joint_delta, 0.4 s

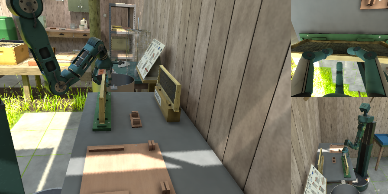R joints 2 8 129 21 -95 164, 445 41 168, 6 8 -99, -90 -43 -9, 46, tips 0 -30 152, 29 16 153, -27 15 152. Torso joints 751. Base. Camera -162 -922 554, 65 66 -38, 73 -68 5

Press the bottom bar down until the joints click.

R500511512501478508499t500499500i499499500m501500500 B500500500
